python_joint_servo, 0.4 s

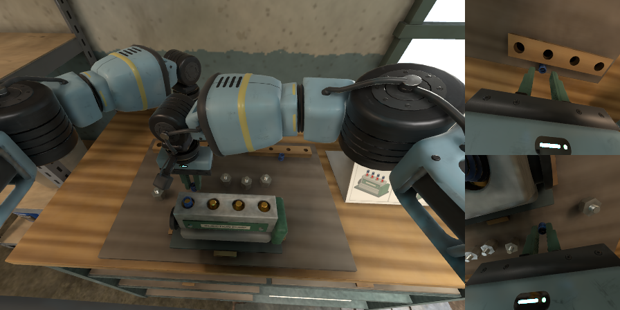R joints 124 -9 -106 74 -79 76 -99, 463 121 54, 0 0 -100, -1 100 0, 16. L joints 117 15 -98 52 95 -84 37, 657 152 59, 0 -1 -100, -1 100 -1, 31. Torso joints 400. Base. Head 3 48. Camera 195 5 472, 67 4 -74, 6 -100 0
right.servo_j([2.165, -0.158, -1.845, 1.300, -1.376, 1.319, -1.729])
right.gripper.move(0.016)
left.servo_j([2.050, 0.267, -1.711, 0.910, 1.666, -1.463, 0.644])
left.gripper.move(0.031)
torso.move(0.400)
base.move(0.000, 0.000, 0.000)
head.move(0.056, 0.839)

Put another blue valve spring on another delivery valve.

right.servo_j([2.322, -0.035, -1.754, 1.500, -1.278, 1.402, -1.663])
right.gripper.move(0.000)
left.servo_j([2.051, 0.267, -1.711, 0.911, 1.666, -1.463, 0.644])
